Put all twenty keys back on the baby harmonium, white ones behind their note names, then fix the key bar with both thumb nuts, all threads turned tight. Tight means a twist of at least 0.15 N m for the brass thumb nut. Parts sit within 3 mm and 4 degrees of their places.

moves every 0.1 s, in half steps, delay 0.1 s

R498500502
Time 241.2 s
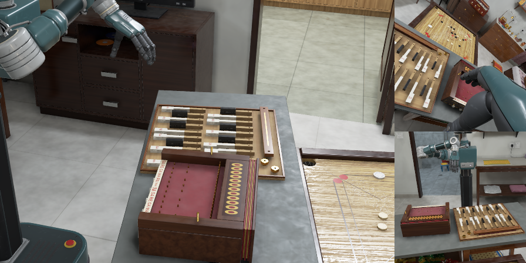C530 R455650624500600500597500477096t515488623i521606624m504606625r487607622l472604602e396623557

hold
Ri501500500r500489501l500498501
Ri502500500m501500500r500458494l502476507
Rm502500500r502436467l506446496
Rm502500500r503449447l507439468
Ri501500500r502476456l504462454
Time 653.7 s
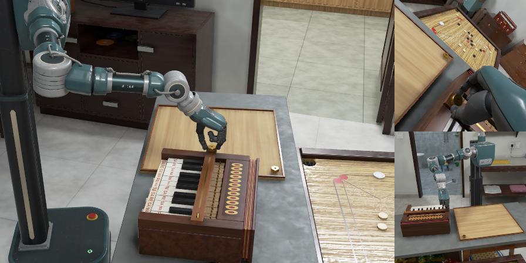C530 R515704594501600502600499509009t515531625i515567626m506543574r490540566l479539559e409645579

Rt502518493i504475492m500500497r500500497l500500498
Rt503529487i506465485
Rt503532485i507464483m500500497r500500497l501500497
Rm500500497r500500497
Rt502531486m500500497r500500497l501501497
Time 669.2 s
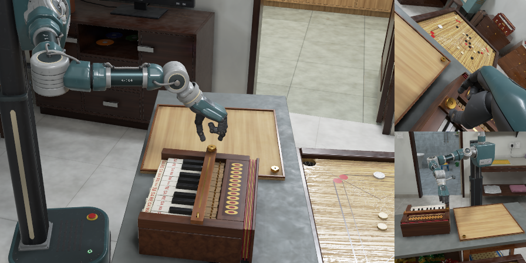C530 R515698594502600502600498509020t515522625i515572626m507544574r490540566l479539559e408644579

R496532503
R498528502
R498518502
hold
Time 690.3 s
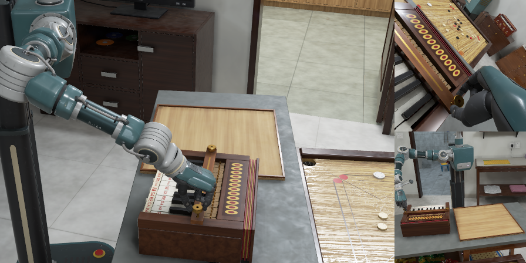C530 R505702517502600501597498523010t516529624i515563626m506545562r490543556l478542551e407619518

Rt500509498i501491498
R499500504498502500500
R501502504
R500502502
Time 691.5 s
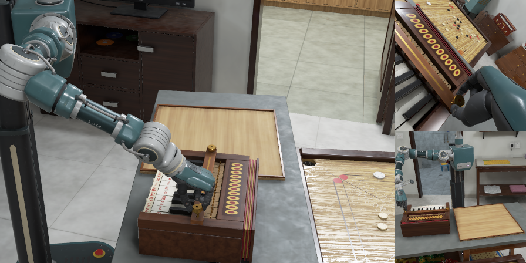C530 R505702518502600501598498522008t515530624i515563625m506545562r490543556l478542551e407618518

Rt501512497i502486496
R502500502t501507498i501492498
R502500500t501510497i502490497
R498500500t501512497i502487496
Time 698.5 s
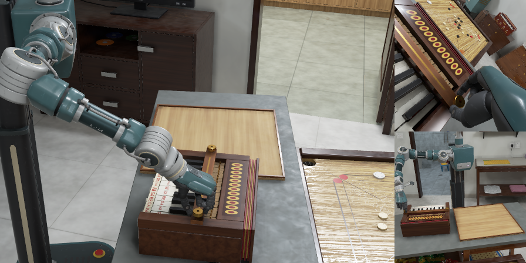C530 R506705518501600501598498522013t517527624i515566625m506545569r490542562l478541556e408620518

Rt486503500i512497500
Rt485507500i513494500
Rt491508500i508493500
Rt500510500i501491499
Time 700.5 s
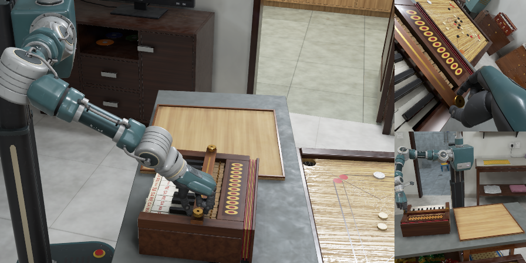C530 R506705518501600501598498522014t515527624i516567626m506545569r490542562l478541556e408620518

Rt485506500i514495500
Rt489508500i511493500
Rt496509499i503492499
Rt505512499i496489498
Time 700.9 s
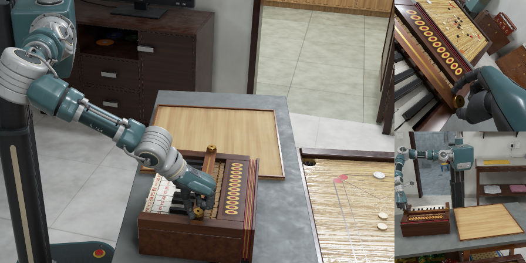C530 R505705518501600501598499522005t501532624i530560626m506545569r490542562l478541556e408620518

Rt509514498i493487496
Rt511511499i495492498
Rt511510498
Rt511510498i496493497
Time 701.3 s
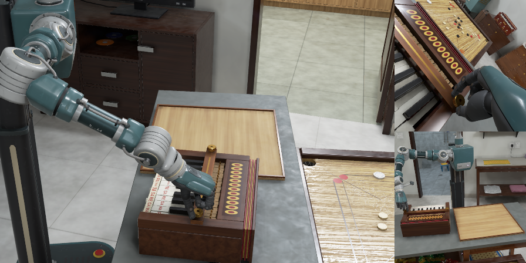C530 R505705517501600501598499522002t504533625i526556626m506545569r490542562l478541556e408620518

Rt511511497i495493496
Rt511511496i495493496
Rt511512495i495492496
Rt510513495i495491496
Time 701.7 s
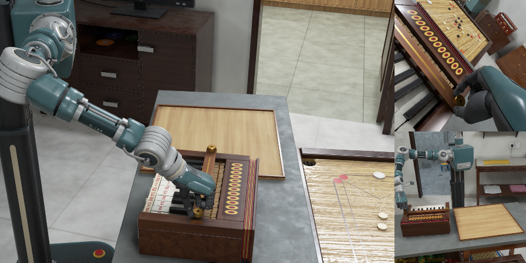C530 R505705518501600501598499522006t511531625i522559625m506545569r490542562l478541556e408620518

Rt509514496i496490497
Rt507514496
Rt501500499i498502500
Rt499496500i498505500
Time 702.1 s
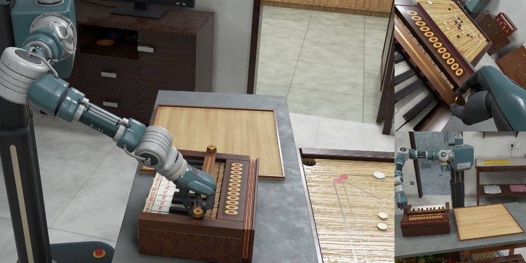C530 R506705518501600501598499522007t518531624i516561626m506545569r490542562l478541556e409620518

Rt498495500i498506500
Rt496497500i502504500
Rt490500500i508501500
Rt486504500i513496500
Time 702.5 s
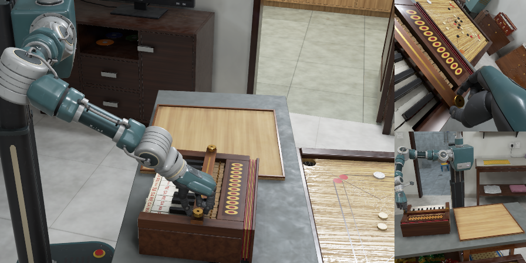C530 R506705517501600501598498522014t514527624i518567626m506545569r490542562l478541556e408620518

Rt486507500i513494500
Rt493508499i507492499
Rt502510499i499490498
Rt509513498i494488497
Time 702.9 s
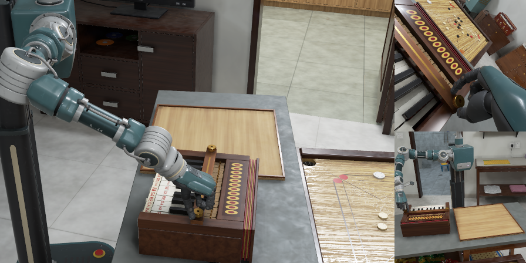C530 R505705517501600501598499522004t501532624i529558625m506545569r490542562l478541556e408620518

Rt510514498i493488497
Rt510510499i495493498
Rt510510498
Rt511510498i496494497
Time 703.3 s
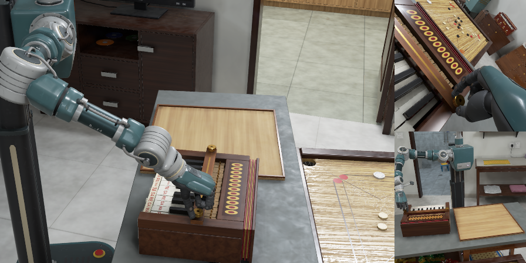C530 R505705518501600501598499522003t504533625i525556625m506545569r490542562l478541556e408620518

Rt511511496i495493496
Rt512512496i495493496
Ri495492496
Rt510514496i496491497
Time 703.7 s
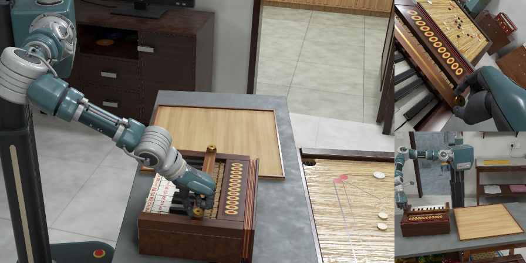C530 R505705518501600501598499522007t512531625i520560625m506545569r490542562l478541556e408620518

Rt508514495i497490497
hold
Rt500498499i498504500
Rt498494500i498506500
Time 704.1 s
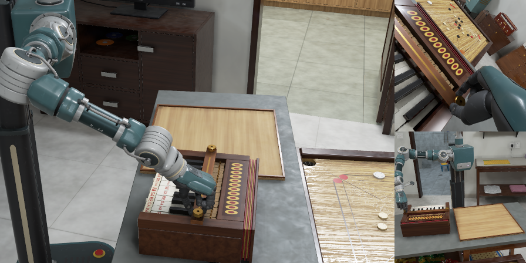C530 R506705518501600501598499522007t519532624i516562626m506545569r490542562l478541556e409620518

Rt497495500i500506500
Rt492497500i505503500
Rt487502500i511498500
Rt485506500i514494500
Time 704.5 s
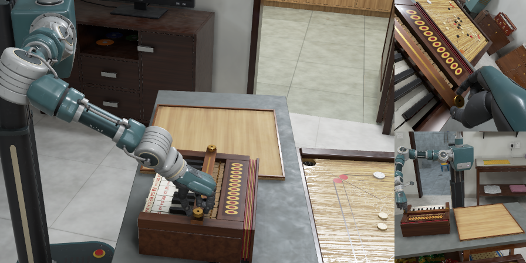C530 R506705518501600501598498522014t511527624i521567626m506545569r490542562l478541556e408620518

Rt490508500i510493500
Rt498509500i502491499
Rt506512499i495488498
Rt510515497i493487496
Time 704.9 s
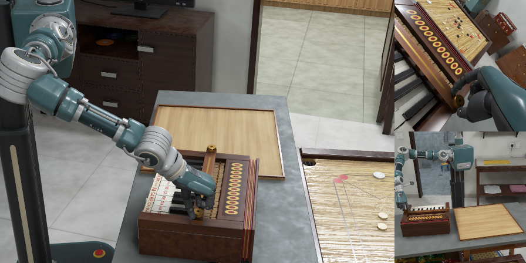C530 R505705517501600501598499522002t502533625i528556625m506545569r490542562l478541556e408620518

Rt511510498i495492497
Ri496493497
Rt511510498i496493497
Rt511511497i495493497
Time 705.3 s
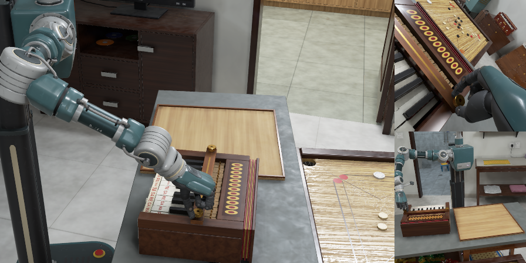C530 R505705518501600501598499522003t505533625i525556625m506545569r490542562l478541556e408620518

Rt511511496i494493496
Rt511512496i494492496
Rt510513495i495491496
Rt508514496
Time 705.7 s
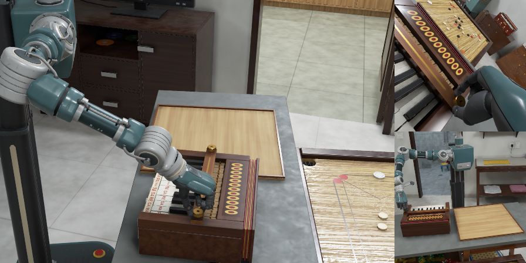C530 R505705518501600501598499522007t514531624i518560625m506545569r490542562l478541556e409620518

Rt506514496
Rt501499500i498503501
Rt500496499i498506500
Rt499495499i499506500
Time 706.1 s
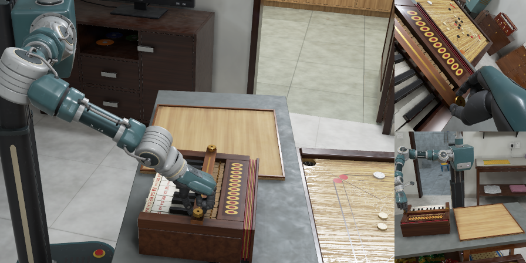C530 R506705518501600501598499522010t518529624i515563626m506545569r490542562l478541556e409620518

Rt495497500i503504500
Rt489500500i509500500
Rt485505500i513496500
Rt486507500i512493500
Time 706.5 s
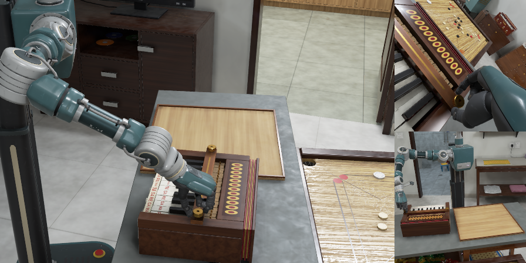C530 R506705518501600501598499522012t507528624i524566626m506545569r490542562l478541556e408620518

Rt494509500i505492500
Rt504511499i498490498
Rt510514498i494487496
Rt512511499i494491497
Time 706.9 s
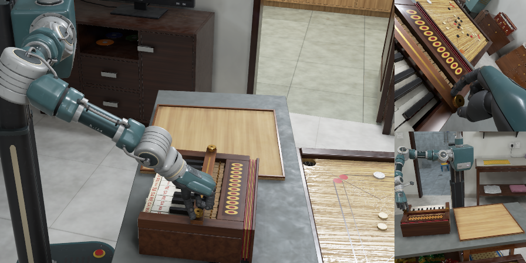C530 R505705517501600501598499522001t502534624i528556625m506545569r490542562l478541556e408620518

Rt511509499
Rt511510498
Rt511510497i496493497
Rt511511496i495493496
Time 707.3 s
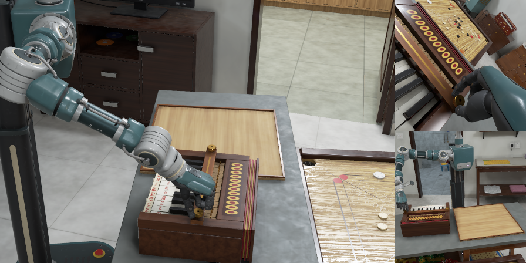C530 R505705518501600501598499522004t506532625i525557625m506545569r490542562l478541556e408620518

Rt511512496i494492496
Rt511513495i495491496
Ri496490497
R500498500t507514495
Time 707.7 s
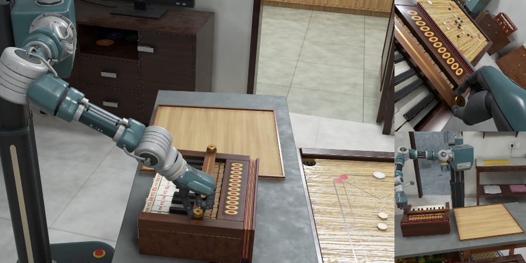C530 R505705518501600501598499522007t515531624i518560625m506545569r490542562l478541556e409620518

Rt501501499i497502500
Rt500497500i498504500
Rt499495500i498506500
Rt497497500i501504500
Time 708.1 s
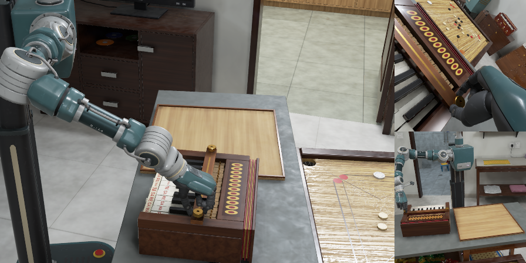C530 R506705518501600501598498522012t517528624i515565626m506545569r490542562l478541556e409620518

Rt491499500i507502500
Rt486503500i512497500
Rt485507500i513494500
Rt491508500i508493500
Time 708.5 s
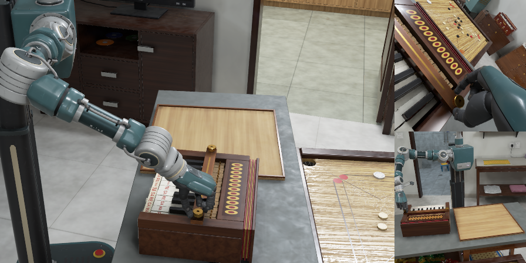C530 R506705518501600501598498522010t504529624i526564626m506545569r490542562l478541556e408620518

Rt501510499i501491499
Rt508513498i495488497
Rt511514497i494487496
Rt511510499i495492498
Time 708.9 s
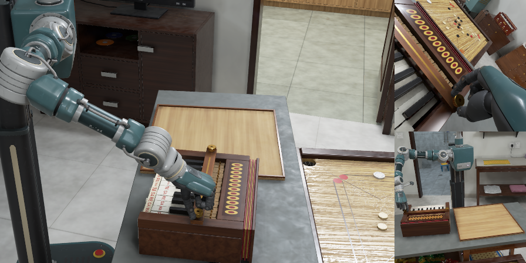C530 R505705517501600501598499522001t503534624i527556625m506545569r490542562l478541556e408620518

Rt511509498i495493497
Rt511510498
Rt511511497i495493496
Rt511512496i495493496
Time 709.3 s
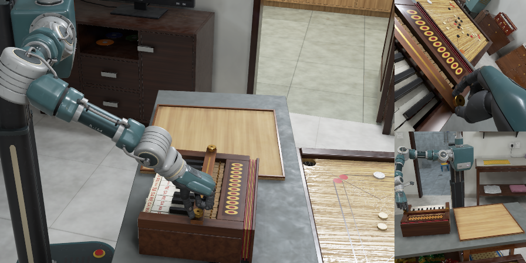C530 R505705518501600501598499522004t506532625i524558625m506545569r490542562l478541556e408620518

Rt511513496i494492497
Rt510513495
Rt509514495i497489496
Ri499489496
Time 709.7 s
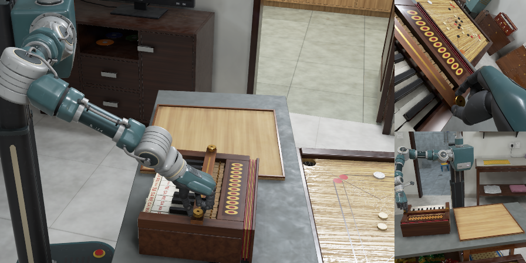C530 R505705518501600501598499522007t516531624i517561626m506545569r490542562l478541556e409620518

Rt501499500i498503500
R498498500t499495500i498506500
Rt498495500i499506500
Rt493497500i504503500
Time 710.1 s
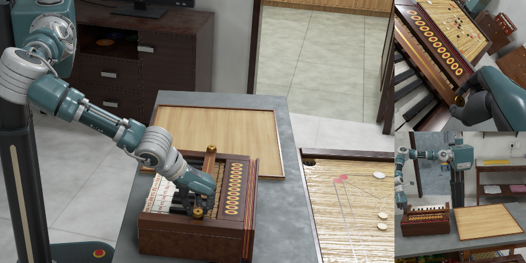C530 R506705518501600501598498522013t517528624i515566626m506545569r490542562l478541556e409620518

Rt488501500i511499500
Rt485506500i514495500
Rt489508500i511493500
Rt496509499i503492499
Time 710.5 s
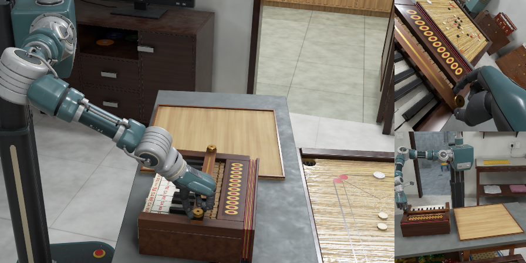C530 R505705518501600501598499522008t502530624i529563626m506545569r490542562l478541556e408620518

Rt505512499i497489498
Rt509514498i493487497
Rt511511499i495492498
Rt510510498
